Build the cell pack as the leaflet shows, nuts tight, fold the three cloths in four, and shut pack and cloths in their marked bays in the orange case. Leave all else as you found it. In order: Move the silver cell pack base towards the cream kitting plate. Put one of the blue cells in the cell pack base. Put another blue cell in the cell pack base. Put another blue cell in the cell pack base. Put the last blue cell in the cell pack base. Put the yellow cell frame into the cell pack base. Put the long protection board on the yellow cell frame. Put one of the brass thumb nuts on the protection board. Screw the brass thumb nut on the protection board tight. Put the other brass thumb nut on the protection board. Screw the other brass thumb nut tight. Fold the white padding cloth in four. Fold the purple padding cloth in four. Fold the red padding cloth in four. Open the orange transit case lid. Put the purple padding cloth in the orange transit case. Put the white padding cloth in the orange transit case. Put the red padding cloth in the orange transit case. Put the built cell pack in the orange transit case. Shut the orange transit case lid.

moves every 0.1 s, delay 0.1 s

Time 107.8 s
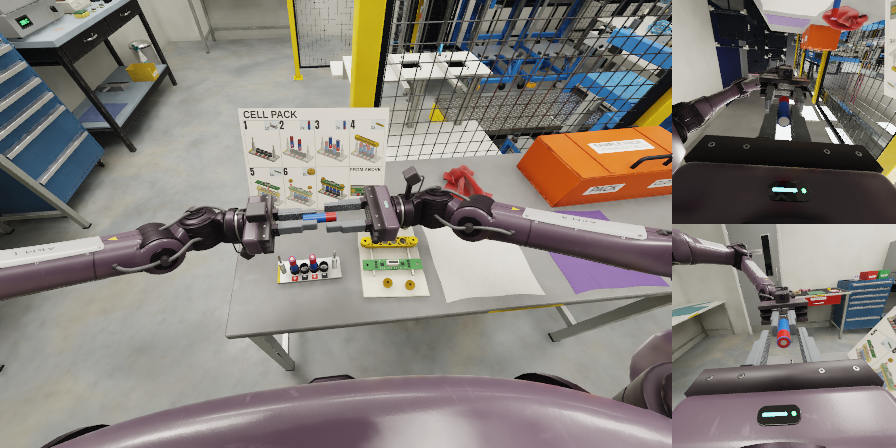C553 R499597327401500490490500599040e621565281 L494597327599500511489500599017e381556267 E494553

R515499500
R518500502500500499500
R519502503500500497500 L500500499500500501500
R519504505501500494500 L499501499500500504500
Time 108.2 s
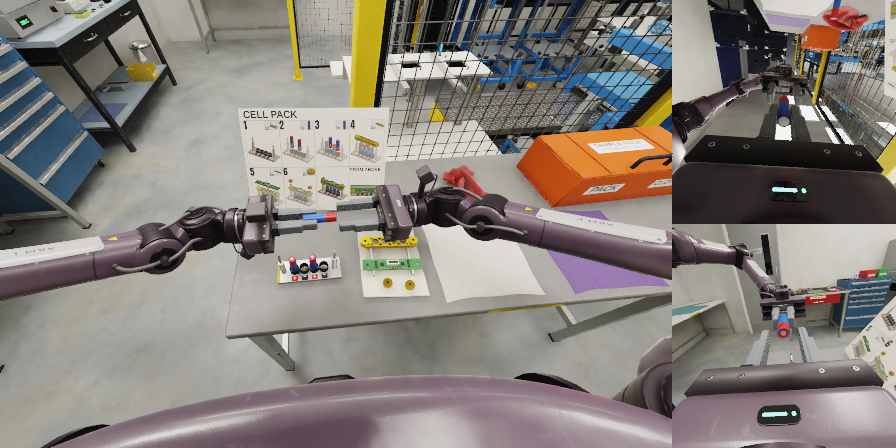C553 R505597328401501490490500599040e622563278 L494597327599500510490500599017e380556267 E494553

R517507507501500491500 L499503499499500507500
R515508510502500488500 L498506499499500510500
R514510511502500486500 L498508499499500513500
R514511511502500485500 L498508499498500514500
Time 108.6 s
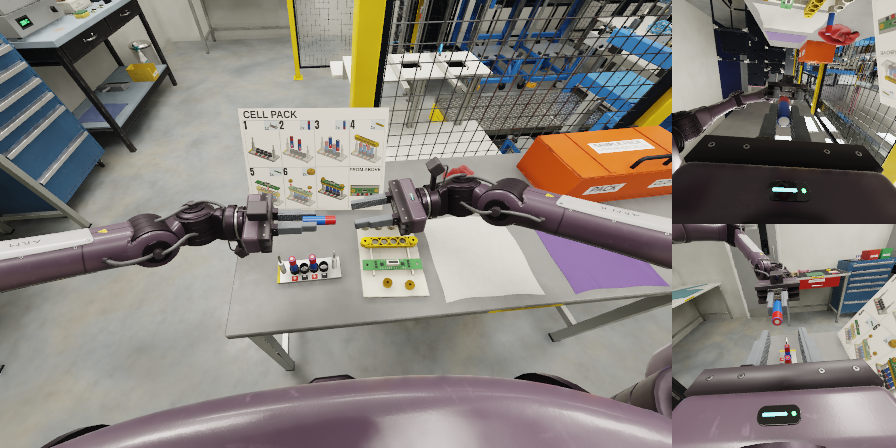C553 R512600332402516490490500600040e624560276 L493599327599512511489500599017e380553266 E494553

R515511511502500484500 L498509500498500515500e500490500
R515511511501500484500e496485510 L498509500498501516500
R514510511501500484500e495486512 L497509499498501516500
R514510512502500484500e493488512 L497509499499500515500
